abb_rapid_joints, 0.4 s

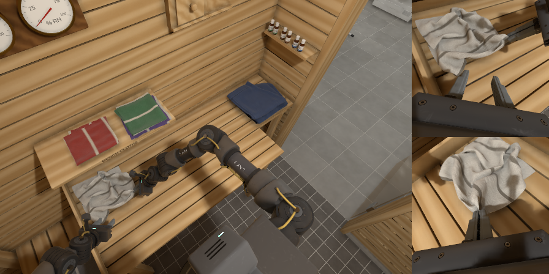R joints 83 9 -124 77 -16 -8 -79, 627 28 73, 35 53 -78, 84 -54 1, 2. L joints 86 47 -116 110 -25 -20 -84, 564 202 129, 45 -43 -79, -69 -72 0, 46. Torso joints 806. Base. Camera 122 47 1189, 39 -37 -85, -66 -75 2
T_ROB_R: MoveAbsJ [83.2,9.0,-123.9,77.0,-16.3,-8.2,-79.3], vmax, fine, tool0;
T_ROB_R: g_MoveTo 2.4;
T_ROB_L: MoveAbsJ [86.1,46.8,-115.8,109.6,-24.6,-19.7,-84.0], vmax, fine, tool0;
T_ROB_L: g_MoveTo 46.4;
Set_torso [806.3];
Set_base [0.0,0.0,0.0];

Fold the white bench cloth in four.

T_ROB_R: MoveAbsJ [85.2,18.7,-125.1,90.9,-13.4,-12.9,-82.8], vmax, fine, tool0;
T_ROB_R: g_MoveTo 1.2;
T_ROB_L: MoveAbsJ [86.1,46.7,-115.8,109.6,-24.6,-19.7,-84.0], vmax, fine, tool0;
